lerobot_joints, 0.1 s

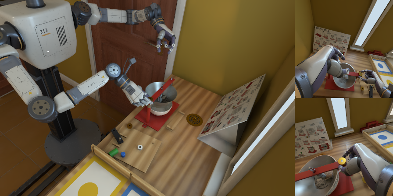R joints 59 10 -72 94 10 -77 123, 627 101 1027, 38 60 -71, 85 -53 0, 18, tips 15 24 124, 16 70 125, 6 44 74, -10 40 66, -21 39 60. L joints 50 68 -30 112 74 -57 73, 588 270 1207, 26 -72 -64, -94 -34 -1, 19, tips 15 -23 125, 15 -71 125, 7 -43 74, -10 -40 66, -21 -39 60. Torso joints 759. Base. Camera 960 -500 1686, -36 63 -69, 83 55 8
{"right_j1.pos": 59.5, "right_j2.pos": 10.5, "right_j3.pos": -71.6, "right_j4.pos": 94.3, "right_j5.pos": 10.3, "right_j6.pos": -77.1, "right_j7.pos": 123.3, "right_grip.pos": 18, "right_thumb_x.pos": 15.3, "right_thumb_y.pos": 24.2, "right_thumb_z.pos": 124.1, "right_index_x.pos": 15.6, "right_index_y.pos": 69.9, "right_index_z.pos": 125.2, "right_middle_x.pos": 5.8, "right_middle_y.pos": 43.7, "right_middle_z.pos": 73.8, "right_ring_x.pos": -9.8, "right_ring_y.pos": 40.4, "right_ring_z.pos": 65.8, "right_little_x.pos": -21.3, "right_little_y.pos": 39.3, "right_little_z.pos": 59.6, "left_j1.pos": 50.0, "left_j2.pos": 67.7, "left_j3.pos": -30.0, "left_j4.pos": 111.9, "left_j5.pos": 74.4, "left_j6.pos": -56.8, "left_j7.pos": 73.3, "left_grip.pos": 20, "left_thumb_x.pos": 14.7, "left_thumb_y.pos": -22.5, "left_thumb_z.pos": 124.7, "left_index_x.pos": 15.0, "left_index_y.pos": -70.6, "left_index_z.pos": 125.2, "left_middle_x.pos": 6.6, "left_middle_y.pos": -43.2, "left_middle_z.pos": 74.3, "left_ring_x.pos": -10.1, "left_ring_y.pos": -40.4, "left_ring_z.pos": 65.9, "left_little_x.pos": -21.1, "left_little_y.pos": -39.1, "left_little_z.pos": 59.6, "t1.pos": 758.9, "forward.pos": 0.0, "left.pos": 0.0, "turn_left.pos": 0.0}

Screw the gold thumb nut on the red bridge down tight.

{"right_j1.pos": 60.0, "right_j2.pos": 14.1, "right_j3.pos": -71.1, "right_j4.pos": 94.8, "right_j5.pos": 16.0, "right_j6.pos": -68.1, "right_j7.pos": 116.1, "right_grip.pos": 24, "right_thumb_x.pos": 14.6, "right_thumb_y.pos": 20.1, "right_thumb_z.pos": 124.5, "right_index_x.pos": 14.9, "right_index_y.pos": 72.7, "right_index_z.pos": 125.5, "right_middle_x.pos": 5.6, "right_middle_y.pos": 43.7, "right_middle_z.pos": 74.0, "right_ring_x.pos": -9.8, "right_ring_y.pos": 40.1, "right_ring_z.pos": 66.2, "right_little_x.pos": -21.1, "right_little_y.pos": 39.4, "right_little_z.pos": 59.8, "left_j1.pos": 50.1, "left_j2.pos": 67.7, "left_j3.pos": -30.1, "left_j4.pos": 111.9, "left_j5.pos": 74.3, "left_j6.pos": -56.8, "left_j7.pos": 73.3, "left_grip.pos": 19, "left_thumb_x.pos": 14.8, "left_thumb_y.pos": -22.6, "left_thumb_z.pos": 124.7, "left_index_x.pos": 14.9, "left_index_y.pos": -70.0, "left_index_z.pos": 125.1, "left_middle_x.pos": 6.5, "left_middle_y.pos": -43.4, "left_middle_z.pos": 74.0, "left_ring_x.pos": -10.1, "left_ring_y.pos": -40.4, "left_ring_z.pos": 65.3, "left_little_x.pos": -21.5, "left_little_y.pos": -39.2, "left_little_z.pos": 59.1, "t1.pos": 758.9, "forward.pos": 0.0, "left.pos": 0.1, "turn_left.pos": 0.0}
